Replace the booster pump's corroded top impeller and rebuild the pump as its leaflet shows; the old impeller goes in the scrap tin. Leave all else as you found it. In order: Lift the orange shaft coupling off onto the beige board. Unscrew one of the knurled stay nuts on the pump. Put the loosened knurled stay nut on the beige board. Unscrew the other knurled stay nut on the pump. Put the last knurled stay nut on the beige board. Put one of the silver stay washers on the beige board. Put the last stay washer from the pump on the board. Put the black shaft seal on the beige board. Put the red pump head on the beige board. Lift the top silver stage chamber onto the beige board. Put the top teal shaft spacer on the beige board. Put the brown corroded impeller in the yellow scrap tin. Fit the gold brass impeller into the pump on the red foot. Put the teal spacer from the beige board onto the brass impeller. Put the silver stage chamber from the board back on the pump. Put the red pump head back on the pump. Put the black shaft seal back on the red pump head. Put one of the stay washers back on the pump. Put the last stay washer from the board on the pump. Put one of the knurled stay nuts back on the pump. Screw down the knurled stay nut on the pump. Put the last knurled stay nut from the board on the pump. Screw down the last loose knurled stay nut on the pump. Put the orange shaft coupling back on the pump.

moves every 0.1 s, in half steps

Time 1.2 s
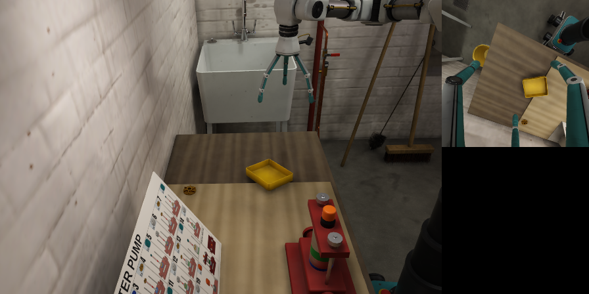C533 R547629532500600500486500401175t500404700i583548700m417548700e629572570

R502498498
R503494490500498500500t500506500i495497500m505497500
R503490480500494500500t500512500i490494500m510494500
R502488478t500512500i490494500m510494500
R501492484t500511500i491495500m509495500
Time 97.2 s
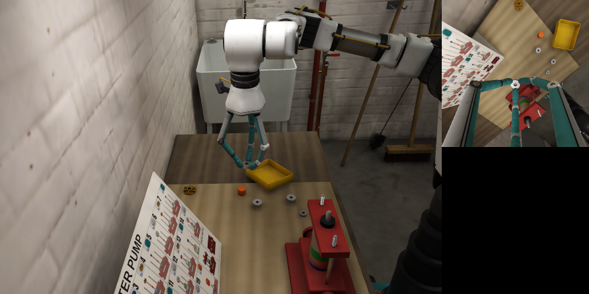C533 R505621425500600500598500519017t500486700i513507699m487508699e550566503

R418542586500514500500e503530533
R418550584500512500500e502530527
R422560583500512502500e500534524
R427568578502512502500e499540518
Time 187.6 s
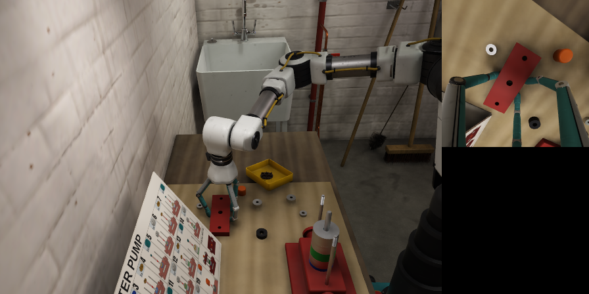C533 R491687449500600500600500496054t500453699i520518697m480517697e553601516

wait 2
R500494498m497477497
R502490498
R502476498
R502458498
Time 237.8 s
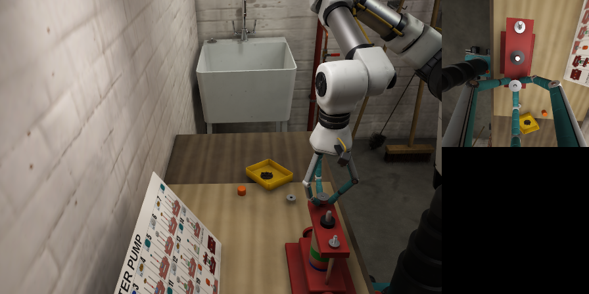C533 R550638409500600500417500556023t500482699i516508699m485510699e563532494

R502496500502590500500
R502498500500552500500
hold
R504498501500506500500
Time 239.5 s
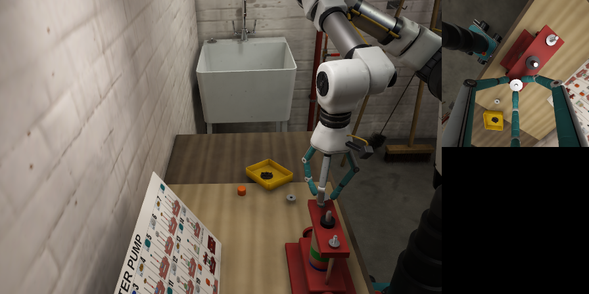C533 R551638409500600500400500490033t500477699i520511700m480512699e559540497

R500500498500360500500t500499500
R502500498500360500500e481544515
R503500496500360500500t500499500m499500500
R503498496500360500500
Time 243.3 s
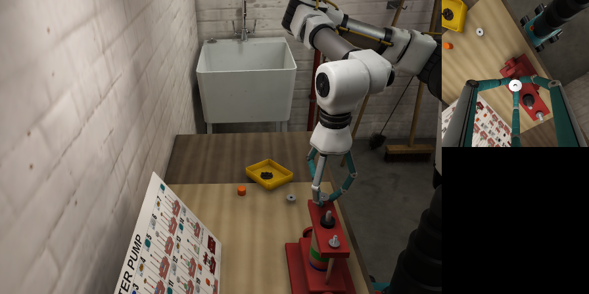C533 R550638409500600500539500408023t500482699i516507699m485510699e552555500

R500498498500648500500e516458499
R500498498500648500500
R500498498500646500500
R500498498500646500500e519456495
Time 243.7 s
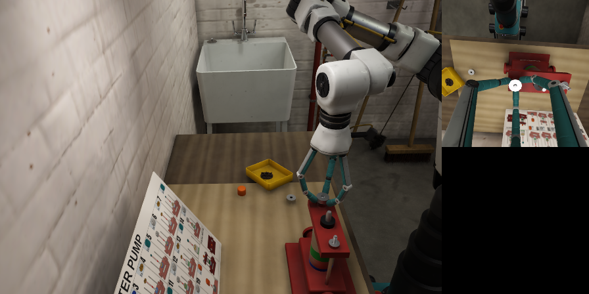C533 R550638409500600500443500418023t500482699i516507699m485510699e555548499

R500498498500646500500i481495494m514489495
R500498498500646500500
R500498498500646500500e524452488
R500498500500646500500
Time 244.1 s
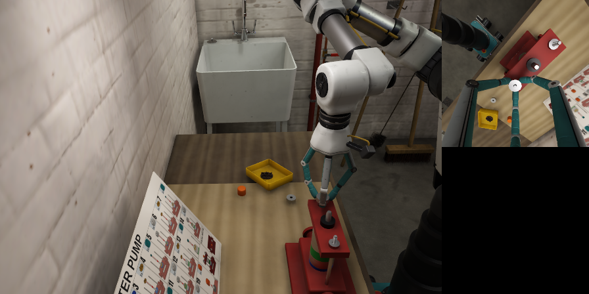C533 R550638409500600500400500492023t500482699i515508699m484509699e559540497

R502498500500648500500
R502498500500642500500m516491494e532448479
R502498500500620500500
R502498498502590500500
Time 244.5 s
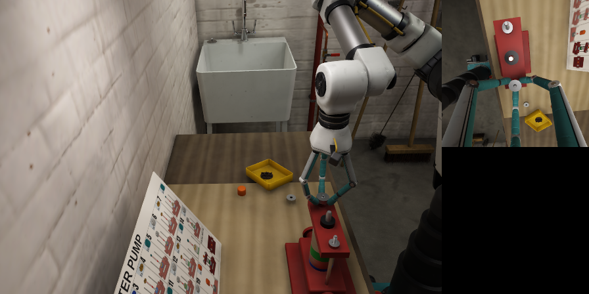C533 R550638409500600500428500570023t500482699i515508699m484510699e564531493

R502498498502552500500
R502498498500524500500
hold
hold
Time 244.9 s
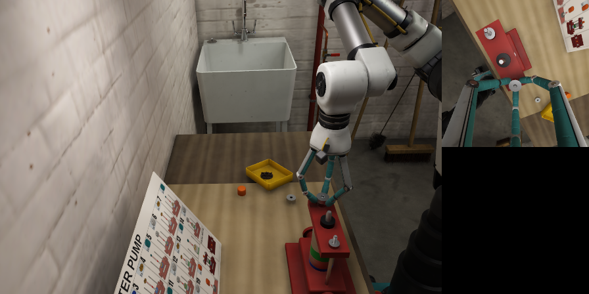C533 R550638409500600500447500585023t500482699i515508699m484510699e566528492

hold
R504498499502498500500t500505498i491497497m508495497
R504498499500496500500t500499500i500500501m500500501
R504498501500488500500i501500500m499501500
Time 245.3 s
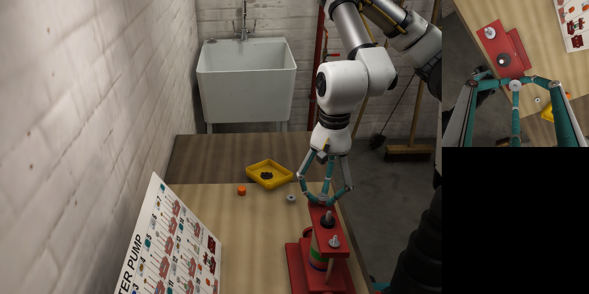C533 R550638409500600500445500584026t500481699i517508700m483510700e566528492

R504498501500476500500t500499500i501501500m499501500
R502500500500446500500t500498500i501501499m498501499
R502500498500414500500t500498500i501501500m497501500e479534517
R502498498500386500500t500497500i502501500m497501500
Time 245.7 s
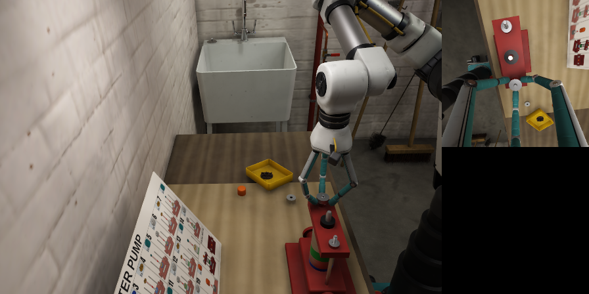C533 R550638409500600500419500559031t500478699i519510700m481512699e563532494

R502498498500370500500t500499500m498501500
R503498496500364500500i502502500e471552520
R503498496500360500500
R503498496500360500500t500499500m499500500
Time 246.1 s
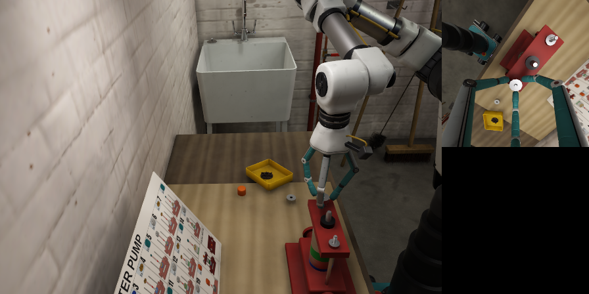C533 R551638409500600500400500491034t500477699i521511700m480512699e559540497

R502500498500360500500e479546515
R500500498500360500500t500499501
R502498498500360502500
R503498496500360500500e483544507
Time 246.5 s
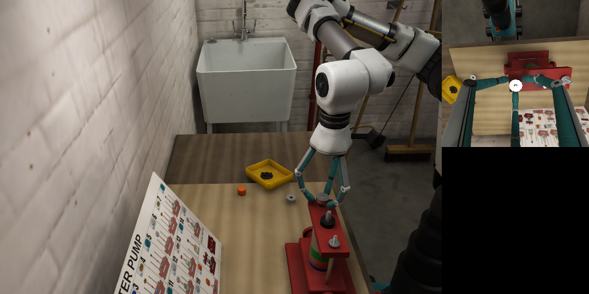C533 R551638409500600500451500413035t500476700i521512700m479512699e555549499

R502498498500360500500
R500498498500360500500
R502500498500360500500e487540506
R503498496500360500500
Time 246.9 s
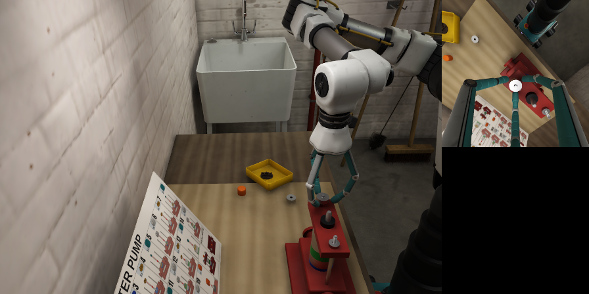C533 R550638410501600500533500406035t500476700i521512700m479512699e552556501

R503498496500358502500
R503498496500358502500e491534507
R502500498500360500500
R502498498500360500500
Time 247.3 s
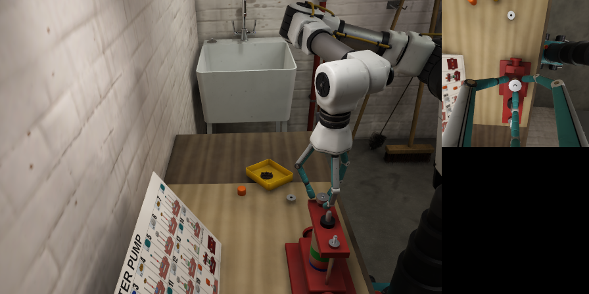C533 R551638409500600500593500464035t500476700i521512700m479512699e551562501

R503500496500360500500e492532499
R502498498500360502500
R502498498500364502500
R502498498500384502500
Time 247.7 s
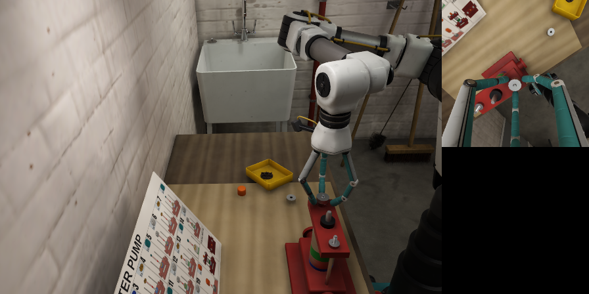C533 R551638409500600500589500545035t500476700i521512700m479512699e549568501

R500498498500412500500
R501498496502448500500
R503498496
hold
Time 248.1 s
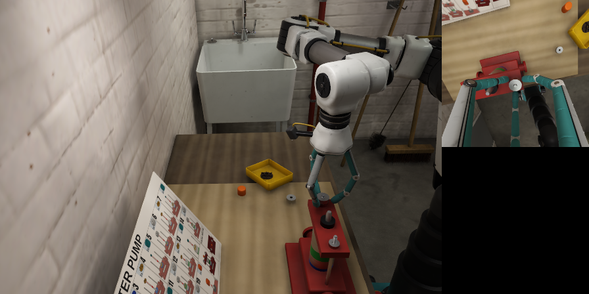C533 R550638409500600500571500570035t500476700i521512700m479512699e548571500

hold
hold
R502498498500502500500t500504500i497499500m502499500
R502498498500506500500t500506500i495497500m504497500
R502498498500510500500t500506500i495497500e501496506
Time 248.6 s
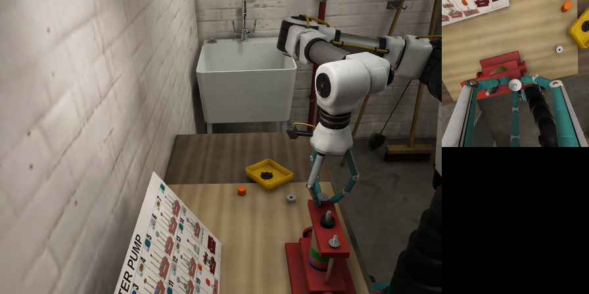C533 R550638409500600500573500569028t500479700i517510700m482510699e548571500

R500498498500516500500t500501500i495497500m504498500e503490505
R502500498500532500500t500500499i499500499m504498500
R502498498500552500500t500503499i498499499m501500500
R504500499500588500500t500507498i492496497m507496497
